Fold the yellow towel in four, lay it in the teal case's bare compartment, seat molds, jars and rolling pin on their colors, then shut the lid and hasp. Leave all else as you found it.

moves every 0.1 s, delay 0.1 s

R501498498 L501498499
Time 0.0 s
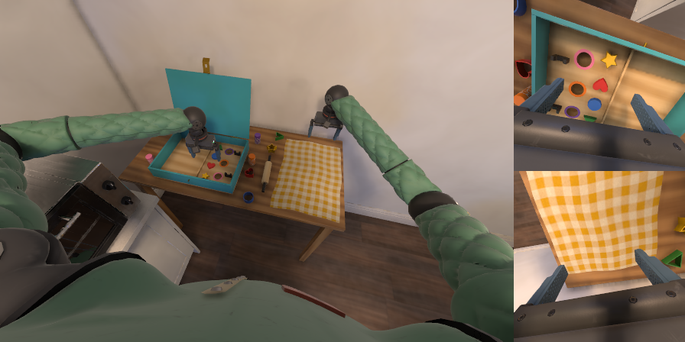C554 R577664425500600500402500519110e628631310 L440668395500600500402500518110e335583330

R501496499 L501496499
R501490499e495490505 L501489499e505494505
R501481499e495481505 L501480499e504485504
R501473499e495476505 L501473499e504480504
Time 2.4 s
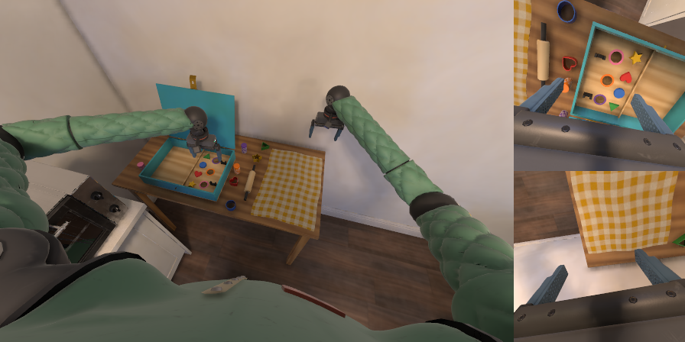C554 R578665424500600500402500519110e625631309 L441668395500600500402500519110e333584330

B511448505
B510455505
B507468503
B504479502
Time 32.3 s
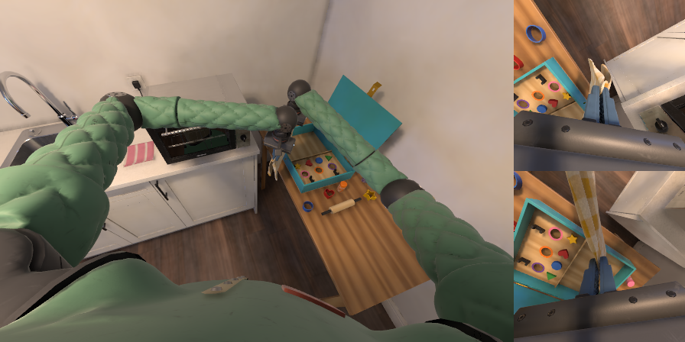C554 R537657428494600507410491543005e610631321 L518659389494600507410491543003e398588371

R539498543506518506500 L516499558506518506500
R537498542506517506500 L516499558506518506500
R537498541507517505500e488495510 L516499559506518506500e539490511
R537498541507518505500e485495512 L517498561506518506500e541489510
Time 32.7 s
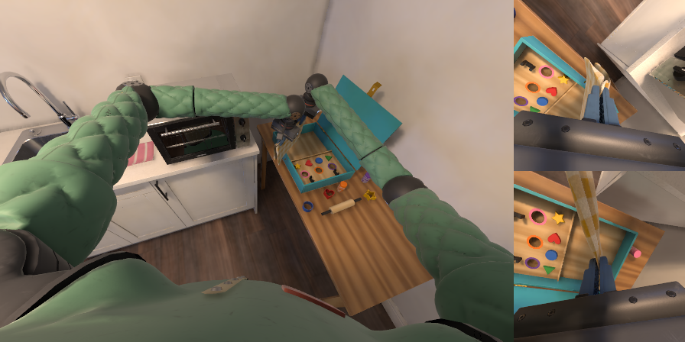C554 R552658445488598516425480563005e610629322 L525660413488598517425480563003e410583375

R536499540506518505500 L518497561506518506500e543491508
R535500540506518505500 L519498560506518506500e545495506
R534500539506518505500 L520497561507518506500e549496505
R534501539507518506500 L520497563507518506500e553500503
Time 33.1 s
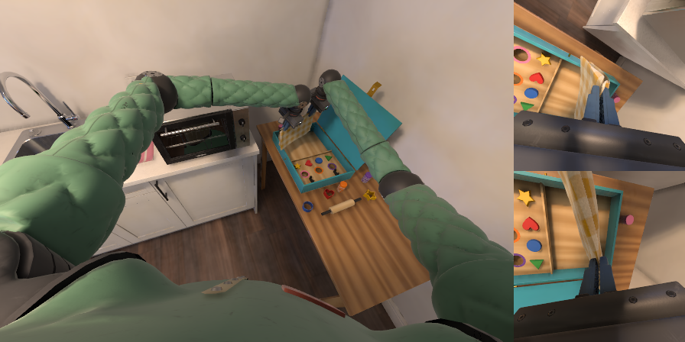C554 R567658463486595527445469578005e607626326 L532660439486595527445470578003e425577379

R532500539507518506500 L519496564506518505500e555502501
R524503539506515505500 L514498561506516505500e553505498
R511505540506510503500 L505503555507511504500e548509496
R498508540507505502500 L495508547507505503500
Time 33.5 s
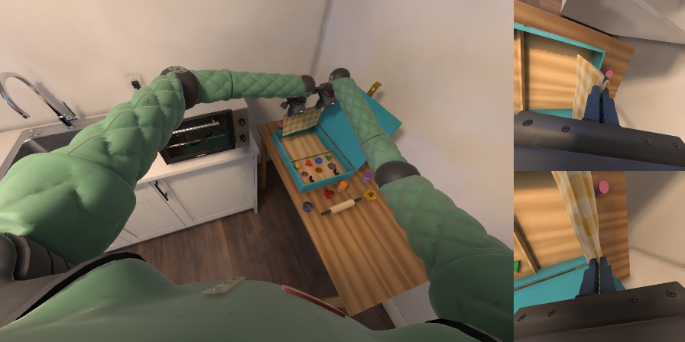C554 R580660480485591538468459586005e602620332 L540660465486592537468460586003e442575379

R489509539507502501500 L488510543507502502500
R487507532505501501500 L486509535506500502500
R490503520504500500500 L489506523504500501500
R494500508 L493502511503500501500
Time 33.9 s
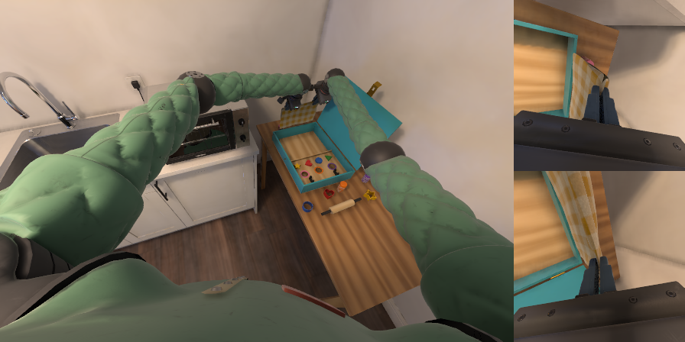C554 R578664496484588545474452584005e588609342 L538664483485588545473452584003e452579378

L497499503
R499495496
hold
hold
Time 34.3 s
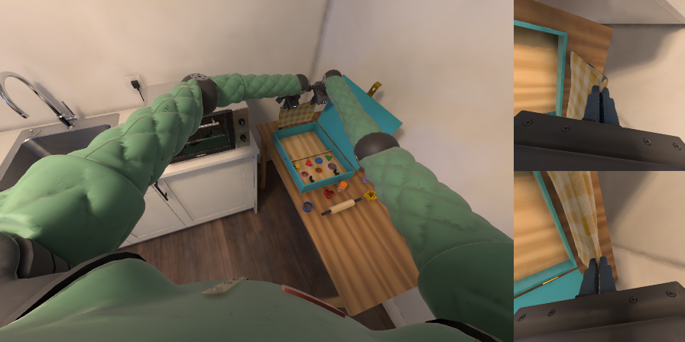C554 R578667499485587546474451583005e585606344 L537665487485587548474450583003e454580377

hold
hold
hold
hold
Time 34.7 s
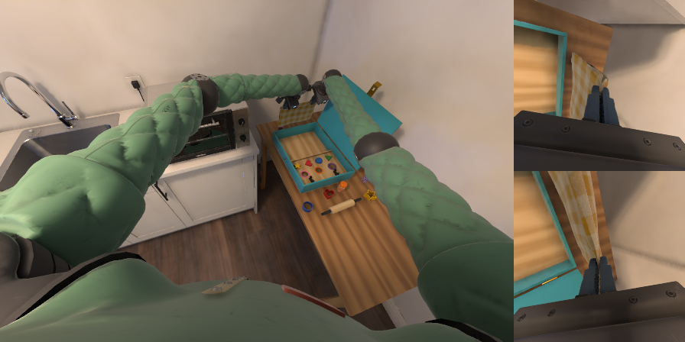C554 R578666499485587547474451583005e585605345 L537665487485587548474450583003e454580377

hold
R499501492 L500507493
R501509487 L501516488
R503517481 L503522482
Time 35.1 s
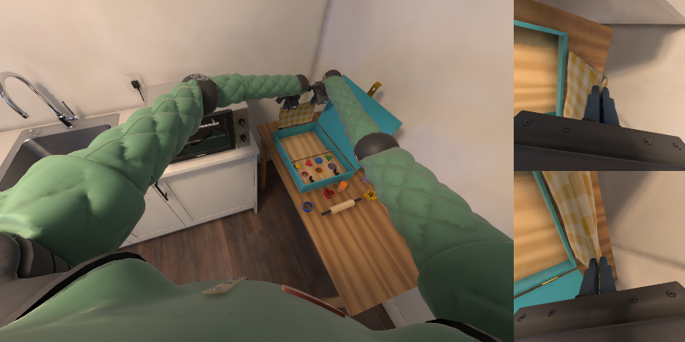C554 R578667498485587547474451583005e585607344 L537666486485587548474450583003e454580377

R505519478 L505523478e516518493
R508523472 L507524471e514517494
R509520469 L509520468
R510519467 L509519467
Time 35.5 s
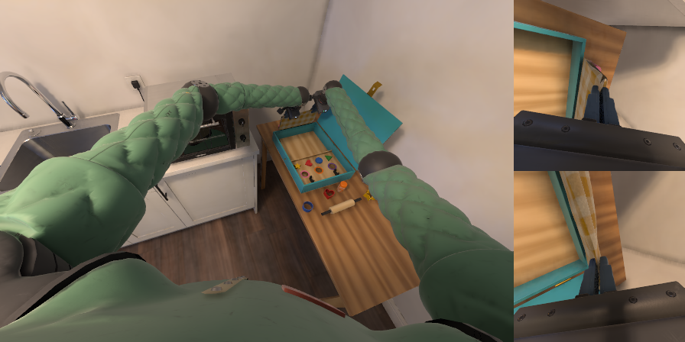C554 R580676490485587547473450583005e592619335 L539676478485586548474450582003e452584376

R510518467 L509518467
R509519468e512517481 L509520467
R509521470 L508521469
R508524471 L507525471e514519492
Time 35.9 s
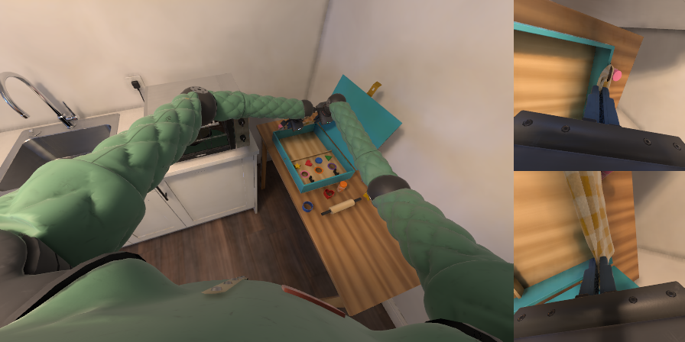C554 R584685478485587547474450583005e601633323 L543685465485586548474450582003e450589376

R507526474 L506526474e516519492
R507528474 L506529474
R506528477 L506528476
R505527479 L505526479
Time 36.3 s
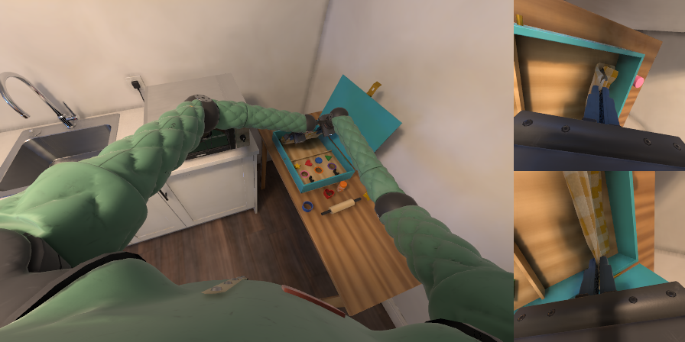C554 R587696467485587547474450583005e606641313 L547696454485587548474450582003e452595374

R504524482 L504524482
R504522484 L503523485
R503522486 L502522486e517518490
R502518489501501500500 L501518488e517514492
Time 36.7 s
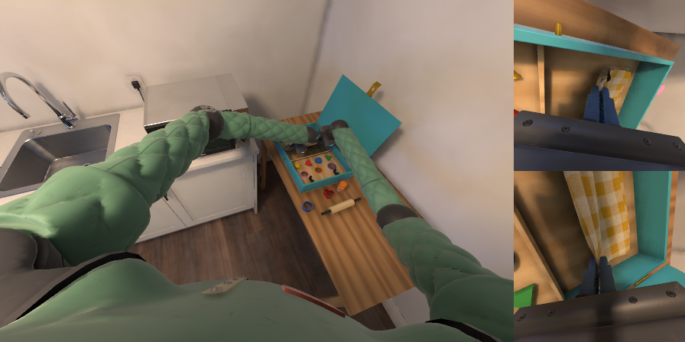C554 R590708459485587547474450583005e608647306 L549708447484587548474450583003e454602371

R502513491500501500518 L501513491500500500519
R501506495 L500508494
R500501499
R498500499 L499499499
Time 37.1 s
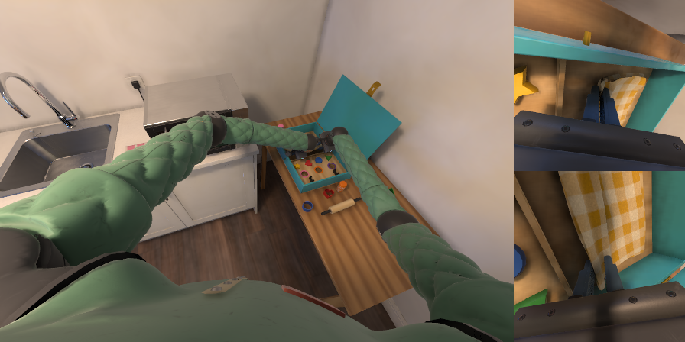C554 R591714456485587547474450583023e608650303 L550714443485587548474450582014e456605370

hold
hold
hold
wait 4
R497497499 L497498499
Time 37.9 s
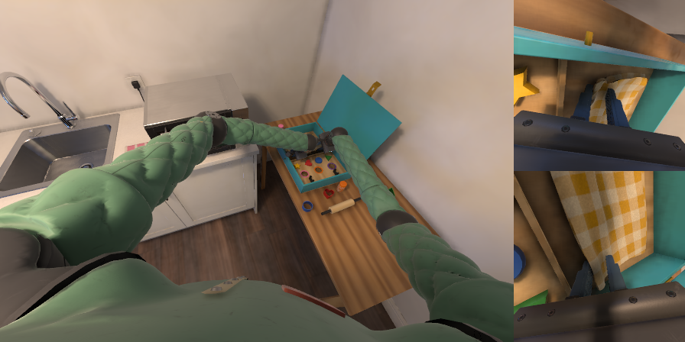C554 R591714456485587547474450583023e608650303 L550714443484587548474450583022e457605370

R496497500 L496498499
hold
hold
L499498499
